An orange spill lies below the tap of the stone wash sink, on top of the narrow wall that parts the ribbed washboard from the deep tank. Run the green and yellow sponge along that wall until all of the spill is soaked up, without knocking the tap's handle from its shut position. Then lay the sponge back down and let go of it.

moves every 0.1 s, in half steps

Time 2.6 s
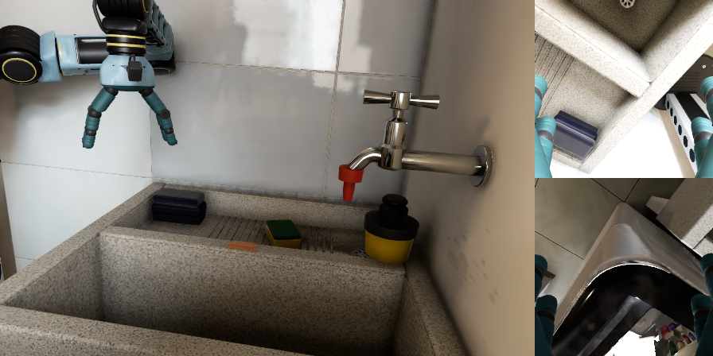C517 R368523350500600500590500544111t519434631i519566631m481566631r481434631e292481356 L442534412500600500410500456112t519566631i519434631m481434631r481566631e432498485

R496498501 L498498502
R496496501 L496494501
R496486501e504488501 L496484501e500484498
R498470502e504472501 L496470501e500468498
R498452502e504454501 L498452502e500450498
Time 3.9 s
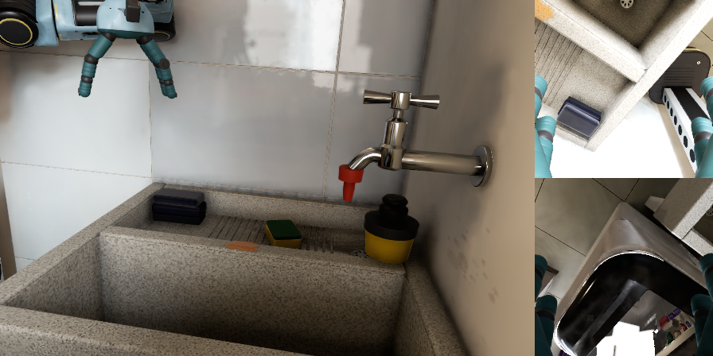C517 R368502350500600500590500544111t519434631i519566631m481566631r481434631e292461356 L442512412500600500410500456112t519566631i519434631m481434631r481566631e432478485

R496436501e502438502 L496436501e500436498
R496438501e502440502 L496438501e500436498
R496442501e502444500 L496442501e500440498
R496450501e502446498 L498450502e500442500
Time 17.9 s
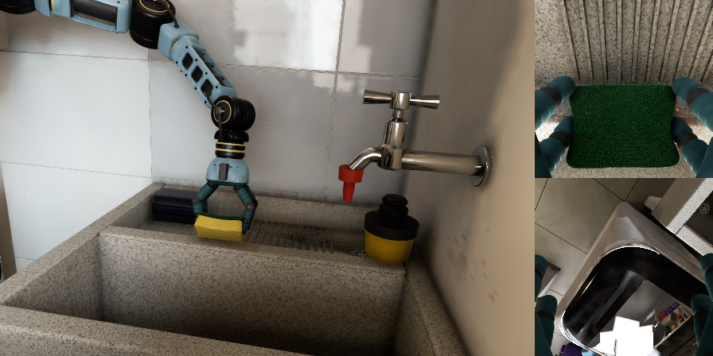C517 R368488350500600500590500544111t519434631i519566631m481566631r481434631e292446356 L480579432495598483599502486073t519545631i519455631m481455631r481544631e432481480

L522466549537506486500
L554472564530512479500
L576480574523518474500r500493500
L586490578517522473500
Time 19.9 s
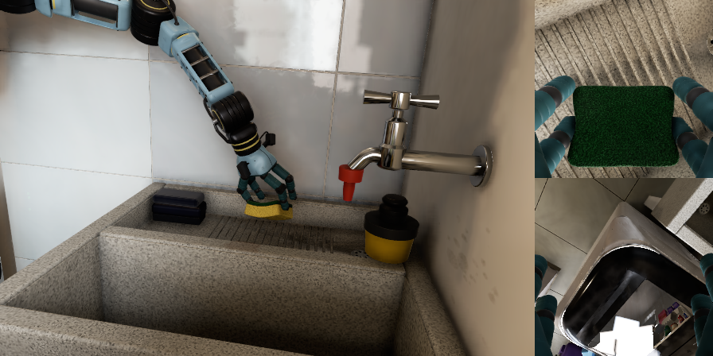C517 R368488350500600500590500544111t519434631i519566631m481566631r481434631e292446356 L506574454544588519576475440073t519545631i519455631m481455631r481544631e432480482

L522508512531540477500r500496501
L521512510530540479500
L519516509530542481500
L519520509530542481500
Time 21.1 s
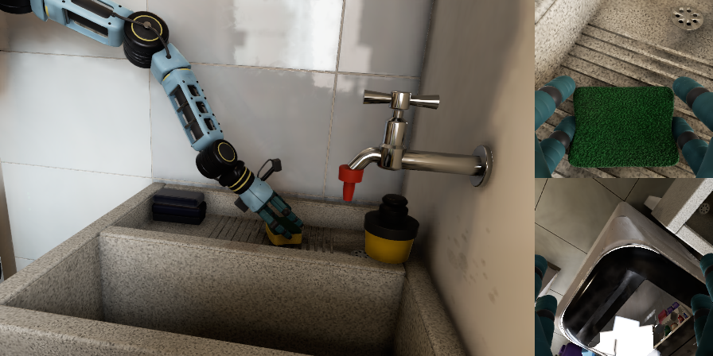C517 R368488350500600500590500544111t519434631i519566631m481566631r481434631e292446356 L515588457573566516522500402073t519545631i519455631m481455631r481545631e431493472

hold
Lr500493500
hold
hold
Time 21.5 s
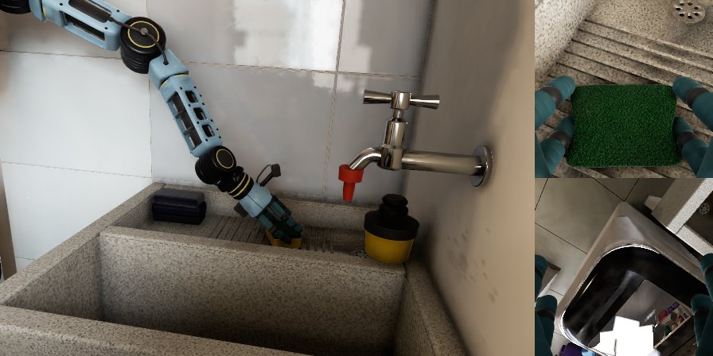C517 R367488350500600500590500544111t519434631i519566631m481566631r481434631e292446356 L515590457574565516521500402073t519545631i519455631m481455631r481545631e430495471

hold
Lm500506500r500493499
Lt500512500i500488500m500493501r500506501
Lt500517500i500482500m500484501r500516501
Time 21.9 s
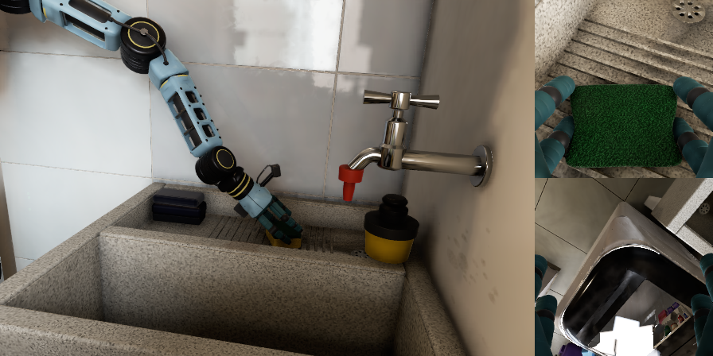C517 R368488350500600500590500544111t519434631i519566631m481566631r481434631e292446356 L515590457574565516521500402078t519547631i519453631m481453631r481546631e430495471

Lt500516500m500482500r500518500
Lm500485499r500515499
Lm500494499r500506499
Lm500500499r500501500
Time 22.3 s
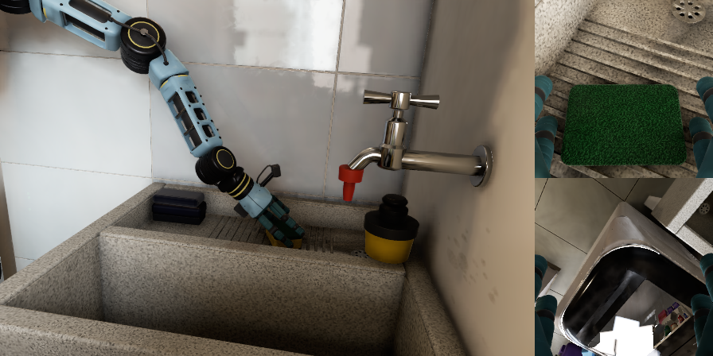C517 R368488350500600500590500544111t519434631i519566631m481566631r481434631e292446356 L515590457574565516521500402109t519563631i519438631m481435631r481565631e430495471

Lm500502500r500498500
hold
L496486501
L498468502
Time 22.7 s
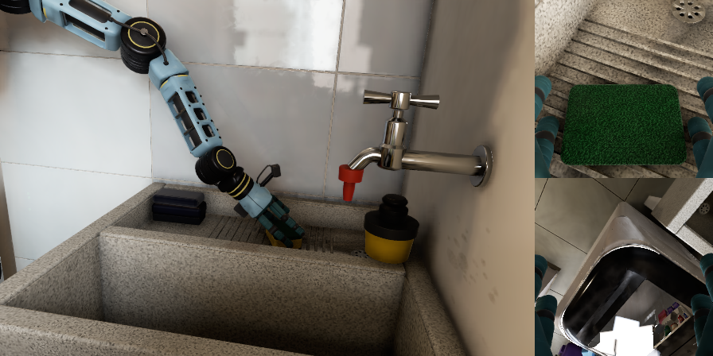C517 R368488350500600500590500544111t519434631i519566631m481566631r481434631e292446356 L515590457574565516521500402110t519563631i519437631m481437631r481563631e430495471

L496446499500500502500
L496426499497498504500
L494414491496492509500
L493406482493482519500
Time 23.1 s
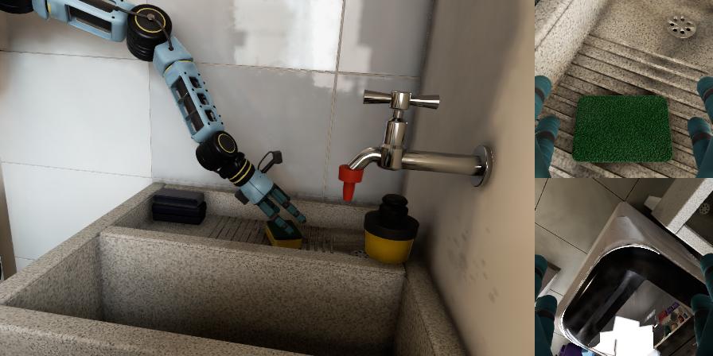C517 R368488350500600500590500544111t519434631i519566631m481566631r481434631e292446356 L515581457573567516522500402110t519563631i519437631m481437631r481563631e432487477

L490406474489474528500
L488408465487468536500
L486416463485468538500
L486424463487470536500
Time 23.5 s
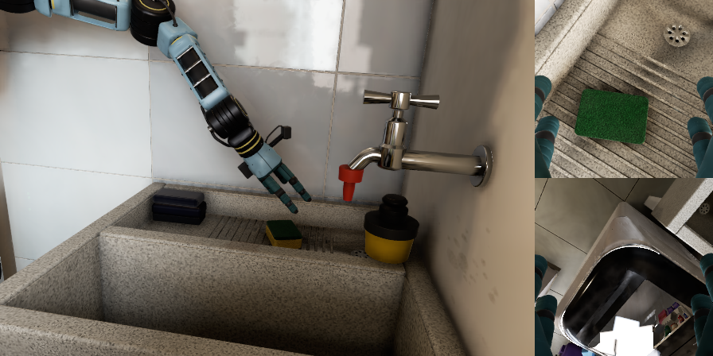C517 R368488350500600500590500544111t519434631i519566631m481566631r481434631e292446356 L514567452559578522536499407110t519563631i519437631m481437631r481563631e433480480

L487440471489476528500
L489462482493486519500
hold
hold
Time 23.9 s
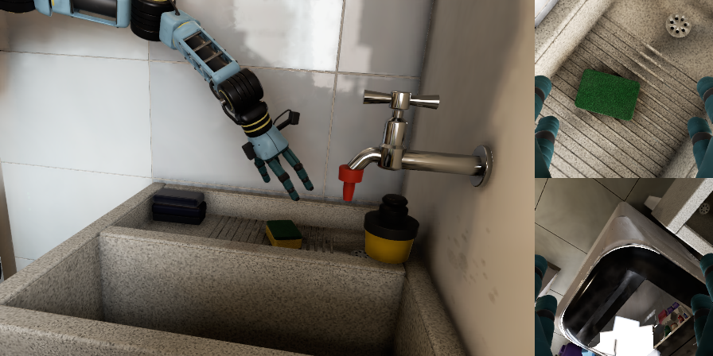C517 R368488350500600500590500544111t519434631i519566631m481566631r481434631e292446356 L512561449546586523546500411110t519563631i519437631m481437631r481563631e433478479

hold
hold
hold
L501514508503506492500
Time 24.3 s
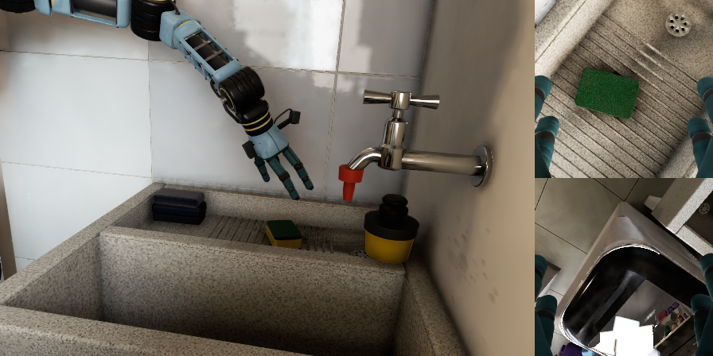C517 R368488350500600500590500544111t519434631i519566631m481566631r481434631e292446356 L512560449546586523546500411110t519563631i519437631m481437631r481563631e433478479

L503532515505512485500
L508552524508520477500
L509564530511524472500
L511572532512528468500
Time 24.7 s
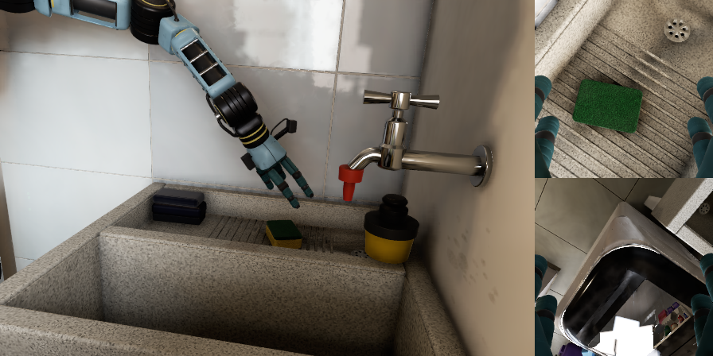C517 R368488350500600500590500544111t519434631i519566631m481566631r481434631e292446356 L514567451555580523539499408110t519563631i519437631m481437631r481563631e433480479

L511576532512530466500
L507578528510528469500
L504578523509524473500
L499572516507516481500
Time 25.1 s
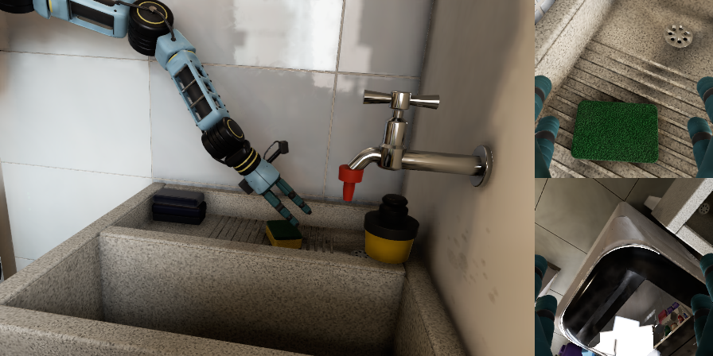C517 R368488350500600500590500544111t519434631i519566631m481566631r481434631e292446356 L517578456571568518525499403110t519563631i519437631m481437631r481563631e432486477

L496566509504510487500
L495556505
L495548503501502494500
L496532501
